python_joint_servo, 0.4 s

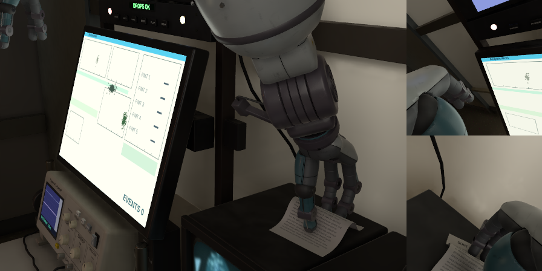R joints -20 147 -35 101 136 10 36, 591 -722 264, -1 1 -100, 81 -59 -1, 38, tips 22 30 153, 30 87 154, 6 90 154. L joints 155 2 -139 84 108 -44 71, 821 -98 508, 0 0 -100, -100 0 0, 119, tips 21 13 152, 30 -130 154, 6 -130 154. Torso joints 505. Camera -130 -659 628, 93 17 -31, 18 -98 0
right.servo_j([-0.352, 2.562, -0.602, 1.767, 2.376, 0.175, 0.623])
right.gripper.move(0.038)
right.move_thumb(0.022, 0.030, 0.153)
right.move_index(0.030, 0.087, 0.154)
right.move_middle(0.006, 0.090, 0.154)
left.servo_j([2.699, 0.040, -2.424, 1.470, 1.885, -0.760, 1.232])
left.gripper.move(0.119)
left.move_thumb(0.021, 0.013, 0.152)
left.move_index(0.030, -0.130, 0.154)
left.move_middle(0.006, -0.130, 0.154)
torso.move(0.505)

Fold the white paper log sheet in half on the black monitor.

right.servo_j([-0.353, 2.564, -0.604, 1.767, 2.376, 0.176, 0.624])
right.gripper.move(0.030)
right.move_thumb(0.022, 0.034, 0.152)
right.move_index(0.030, 0.083, 0.154)
right.move_middle(0.006, 0.085, 0.154)
left.servo_j([2.697, 0.039, -2.425, 1.469, 1.884, -0.760, 1.232])
